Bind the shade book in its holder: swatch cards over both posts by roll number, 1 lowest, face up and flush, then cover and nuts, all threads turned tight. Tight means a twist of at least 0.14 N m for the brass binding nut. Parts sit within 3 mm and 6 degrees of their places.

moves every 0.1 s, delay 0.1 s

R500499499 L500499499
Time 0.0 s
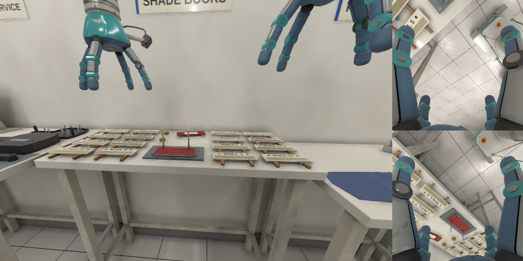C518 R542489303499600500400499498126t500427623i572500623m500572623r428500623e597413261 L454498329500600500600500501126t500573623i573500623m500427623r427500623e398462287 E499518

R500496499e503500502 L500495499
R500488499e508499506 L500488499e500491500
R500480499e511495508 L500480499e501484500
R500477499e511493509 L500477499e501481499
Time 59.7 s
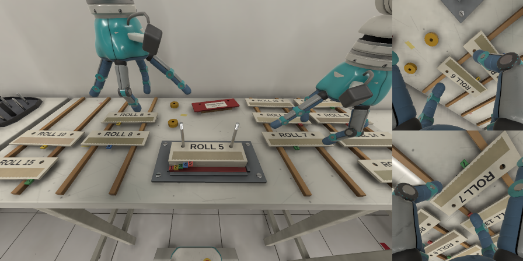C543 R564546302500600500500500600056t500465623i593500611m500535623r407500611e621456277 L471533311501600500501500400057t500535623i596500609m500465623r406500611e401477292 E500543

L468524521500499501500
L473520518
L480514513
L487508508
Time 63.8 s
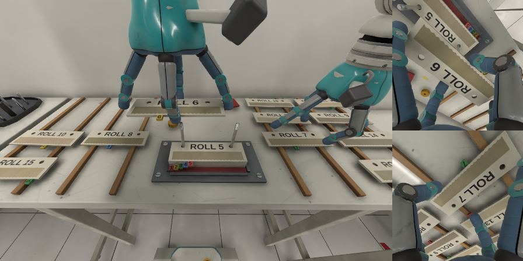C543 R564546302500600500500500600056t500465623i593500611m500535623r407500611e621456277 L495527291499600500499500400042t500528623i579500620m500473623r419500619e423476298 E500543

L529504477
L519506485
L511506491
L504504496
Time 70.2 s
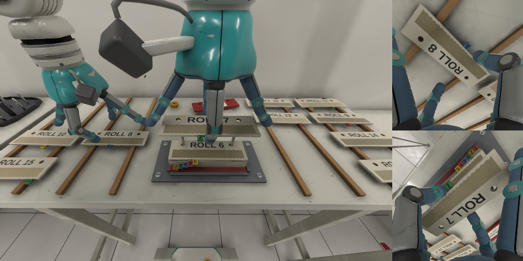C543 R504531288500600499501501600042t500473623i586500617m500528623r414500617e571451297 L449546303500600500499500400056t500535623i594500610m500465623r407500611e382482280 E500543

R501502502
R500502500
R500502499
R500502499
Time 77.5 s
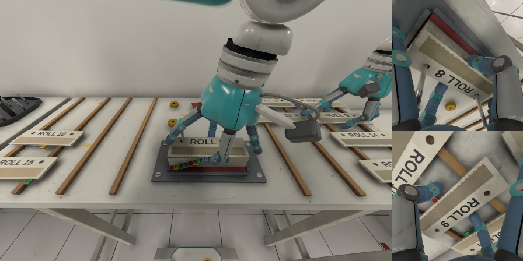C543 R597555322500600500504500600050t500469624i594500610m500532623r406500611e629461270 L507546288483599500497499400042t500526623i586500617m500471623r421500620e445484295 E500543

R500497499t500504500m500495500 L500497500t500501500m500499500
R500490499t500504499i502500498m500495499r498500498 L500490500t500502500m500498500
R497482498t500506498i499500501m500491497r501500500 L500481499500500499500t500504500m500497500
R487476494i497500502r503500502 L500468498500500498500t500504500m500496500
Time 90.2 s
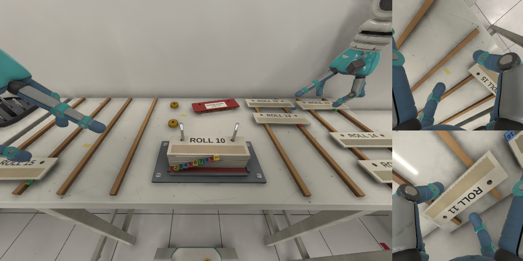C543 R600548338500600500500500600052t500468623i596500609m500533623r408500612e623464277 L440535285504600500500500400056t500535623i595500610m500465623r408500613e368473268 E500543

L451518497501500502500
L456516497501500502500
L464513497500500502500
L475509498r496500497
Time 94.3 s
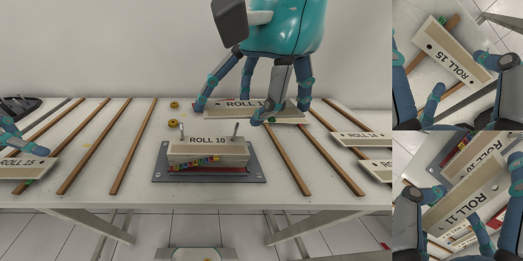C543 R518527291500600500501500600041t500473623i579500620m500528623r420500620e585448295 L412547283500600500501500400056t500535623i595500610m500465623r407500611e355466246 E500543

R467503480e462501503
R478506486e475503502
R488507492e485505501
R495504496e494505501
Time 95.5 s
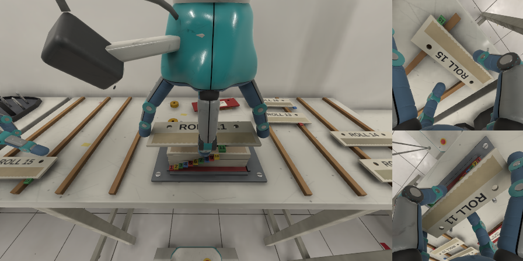C543 R502530283500600500502500600041t500473623i579500620m500528623r420500620e568450297 L412546283500600500501500400056t500535623i595500610m500465623r407500611e356466246 E500543

R507502515499500502500
R505503511
R503503506
R501503502
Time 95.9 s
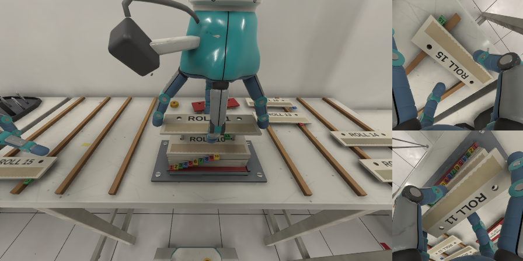C543 R505531288498600499502501600041t500473623i579500620m500528623r420500620e573452297 L412546283500600500501500400056t500535623i595500610m500465623r407500611e355466246 E500543

R501502500
R500502499
R500502499
hold
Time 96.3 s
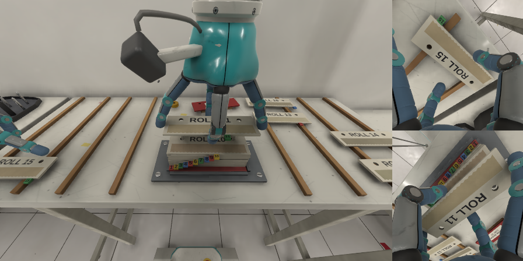C543 R506533289498600499502501600041t500473623i579500620m500528623r420500620e573453297 L412546283500600500501500400056t500535623i595500610m500465623r407500611e355466246 E500543

hold
hold
R500509499
R500518499500499500500
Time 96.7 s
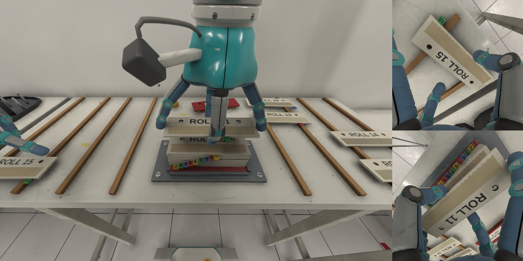C543 R505534289498600499502501600041t500473623i579500620m500528623r420500620e573453297 L412546283500600500501500400056t500535623i595500610m500465623r407500611e355466246 E500543

R500520499
R500517499
R499510499
R500503500t500505498m500493498
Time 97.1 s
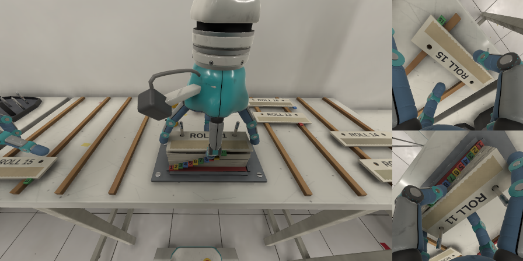C543 R505543289498600499501501600041t500473623i579500620m500528623r420500620e572459298 L412546283500600500501500400056t500535623i595500610m500465623r407500611e355466246 E500543

Rt500502500m500498500
R500498499t500499500m500501500
R500490499t500498500m500502500
R501480499t500496500m500503500
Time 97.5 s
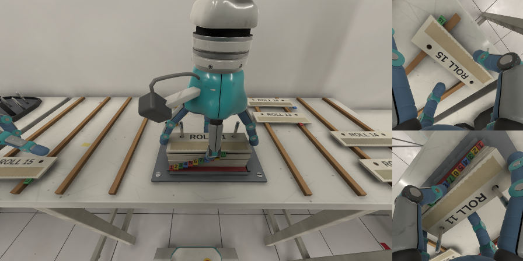C543 R505543289498600499501501600043t500472623i579500620m500529623r420500620e571459298 L412546283500600500501500400056t500535623i595500610m500465623r407500611e355466246 E500543

R505468499t500495500m500504500
R511461499t500495500i508500496m500505500r492500495
R528469498501499500500t500496500i510500494r489500493
R545483496i511500493r489500493e543483489
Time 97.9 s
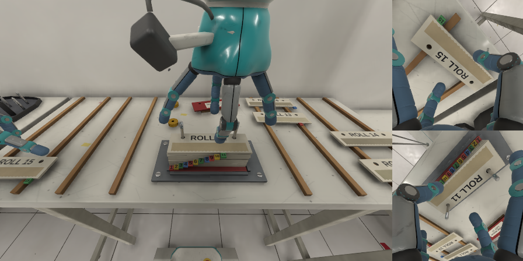C543 R509529289498600499501501600054t500466623i583500618m500534623r417500618e576451297 L412546283500600500501500400056t500535623i595500610m500465623r407500611e356466246 E500543

R554493495i509500493r491500493e550487485
R555497495500500499500i507500495r494500495
R555500494
R555501494499499499500i503500497
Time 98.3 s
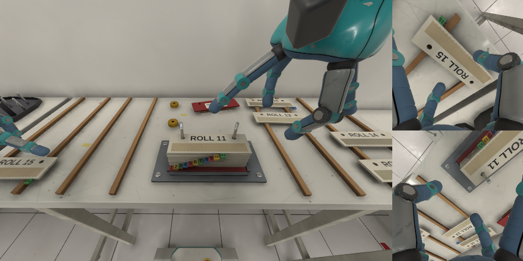C543 R532527287498600500500500600057t500465623i594500610m500535623r408500612e597446291 L412546283500600500501500400056t500535623i595500610m500465623r407500611e355466246 E500543

R554503495r497500497
R554507495r497500497
R552512496i501500500e542503463
R551515496500499499500i501500500e538503462
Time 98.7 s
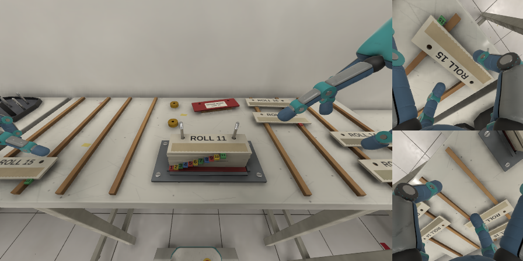C543 R556530285499600499499501600057t500465623i595500608m500535623r408500612e619446277 L412546283500600500501500400056t500535623i595500610m500465623r407500611e355466246 E500543

R551517495r495500495e533505461
R551519495e531505459
R550519496e525505460
R549518496r497500497e520503462
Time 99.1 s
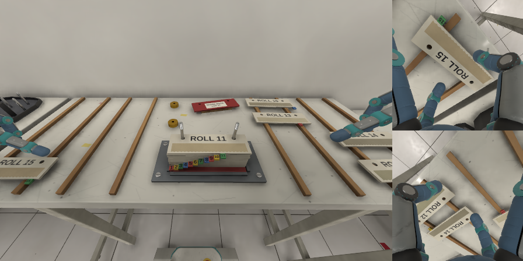C543 R575537283499600499498501600057t500465623i596500608m500535623r407500611e634449259 L412546283500600500501500400056t500535623i595500610m500465623r407500611e355466246 E500543

R544516496501499499500r497500497e515502468
R537513497
R526509498
R517505498
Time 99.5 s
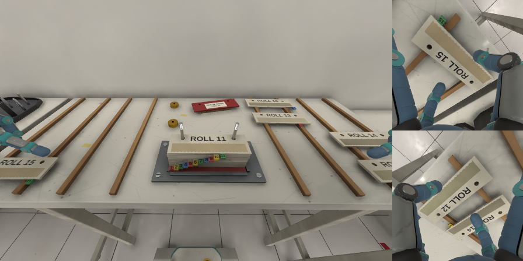C543 R596545282500600500498500600057t500465623i596500609m500535623r407500612e641450245 L412546283500600500501500400056t500535623i595500610m500465623r407500611e355466246 E500543

R508502499
hold
R500499500
hold
R500499500
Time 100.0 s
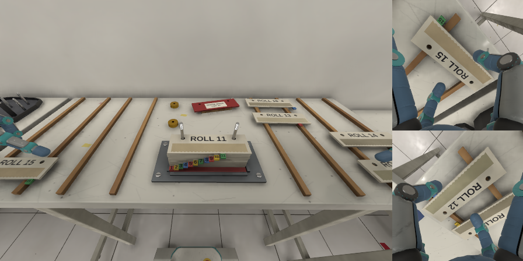C543 R600547281500600500497500600057t500465623i596500609m500535623r407500612e642450242 L412547283500600500501500400056t500535623i595500610m500465623r407500611e355466246 E500543

R499503500
R499508501
R500513501500501500500
R500515501
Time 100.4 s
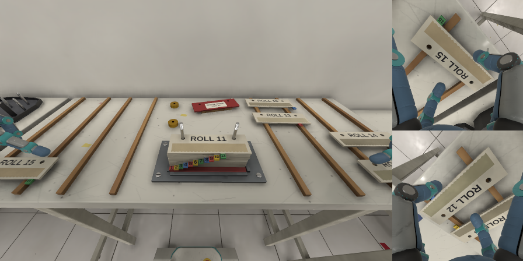C543 R599549282500600500498500600057t500465623i596500609m500535623r407500612e642451243 L412547283500600500501500400056t500535623i595500610m500465623r407500611e356466246 E500543

R499513500
R500508499t500504500m500495500
R500504499t500508500m500492500
R500501499t500504499i499500501m500493498r497500498
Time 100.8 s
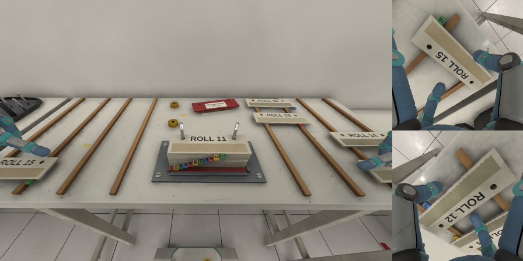C543 R599555282500600500498500600053t500467623i596500609m500533623r407500612e641454247 L412547283500600500501500400056t500535623i595500610m500465623r407500611e355466246 E500543

R500499499t500503500i500500499m500497500r496500497
R500497499m500498500
R499490499t500505499i499500501m500493499r500500499
R497482500t500506498i497500502m500491497r504500503
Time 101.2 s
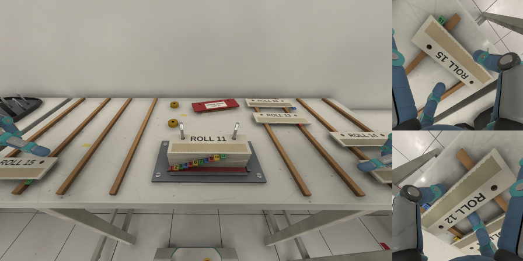C543 R599554282500600500498500600044t500471623i594500611m500529623r405500610e641454247 L412546283500600500501500400056t500535623i595500610m500465623r407500611e355466246 E500543

R485475500t500507498i496500503m500491497r505500504
R471471499i495500504r504500503
R459473499i495500504e491492521
R452477499500501500500i494500504r501500500e483494534
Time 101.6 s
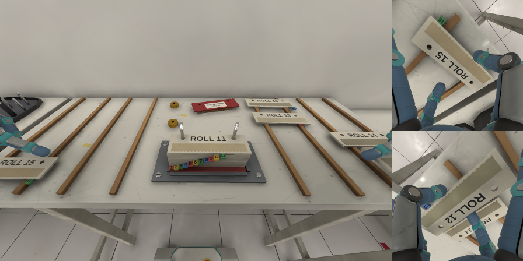C543 R593545282500600500498500600042t500472623i590500613m500527623r412500616e641451247 L411546283500600500501500400056t500535623i595500610m500465623r407500611e355466246 E500543

R450478499i498500502
R450478499i498500501
R451479499i498500501
R450480499
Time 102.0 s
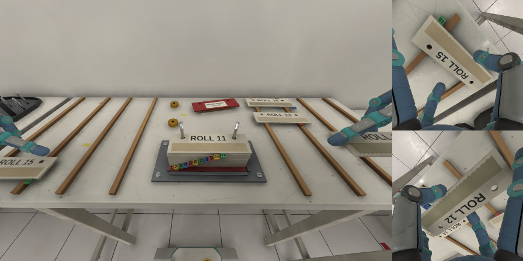C543 R569534282500600500499500600042t500472623i585500617m500527623r417500619e632448262 L412546283500600500501500400056t500535623i595500610m500465623r407500611e355466246 E500543

R449482499500501500500i497500502e460492541
R449485499e454492539
R448490499e451497536
R447495499500501501500e448501532
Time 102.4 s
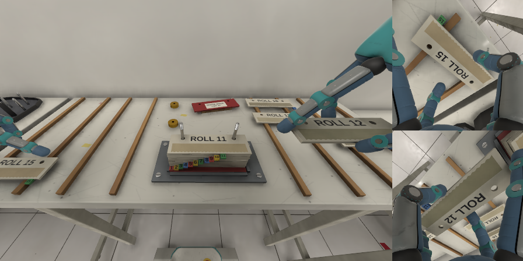C543 R546528282501600500500500600042t500472623i582500619m500527623r417500619e615446280 L412546283500600500501500400056t500535623i595500610m500465623r407500611e355466246 E500543

R446498499
R446499499
R447499499500501500500
R449500499
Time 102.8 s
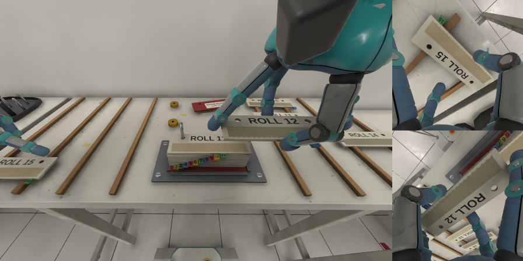C543 R523527282500600500501500600042t500472623i582500619m500527623r417500619e592447293 L412546283500600500501500400056t500535623i595500610m500465623r407500611e355466246 E500543

R455502499
R463504499e461504504
R475506499e473504502
R486507499
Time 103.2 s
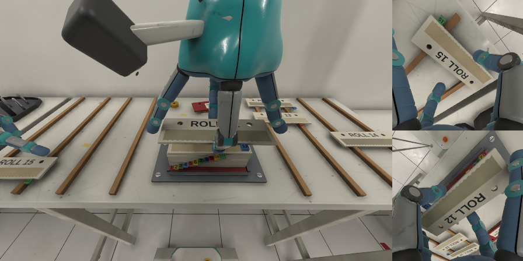C543 R504529282500600500502500600042t500472623i582500619m500527623r417500619e571449297 L412546283500600500501500400056t500535623i595500610m500465623r407500611e355466246 E500543

R494504499
hold
hold
hold
R503499506
